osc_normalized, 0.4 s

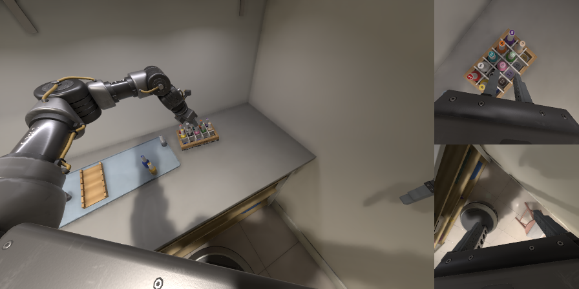R 364 -518 229, 0 0 -100, 0 -100 0, 110. L 678 238 136, 39 -20 -90, -46 -89 0, 30. Base. Head 10 48. Camera 128 14 612, 66 12 -74, 17 -98 0

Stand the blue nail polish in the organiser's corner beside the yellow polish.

[0.000, 0.000, 0.000, 0.000, 0.000, 0.000, -1.00, -0.445, 0.412, -0.063, 0.001, 0.000, -0.075, 0.45, 0.000, 0.000, 0.000, 0.000, 0.000]
